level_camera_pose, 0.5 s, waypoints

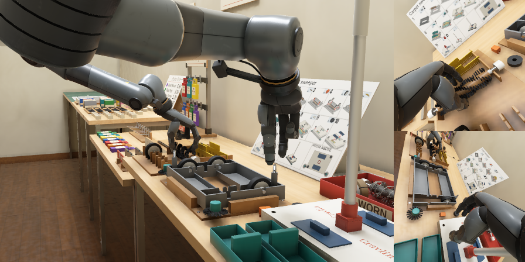R 139 157 720, 0 100 -1, 35 1 94, 50, tips 17 13 123, 27 80 125, 6 80 124, -13 41 66. L -45 263 1267, -1 100 0, -94 -1 -34, 45, tips 17 -17 124, 26 -78 125, 6 -79 124, -13 -40 66. Base. Camera 1130, 0 16 99, 100 0 0
R535539430500600499535501594050t500500500i500500500m500500500r500500500 L489566567499600500406499466045t500500500i500500500m500500500r500500500 B500500500

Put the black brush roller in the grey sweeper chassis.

R535539430500600499535501594051 L489566567499600500406499466025t501494499i500506499m500505499
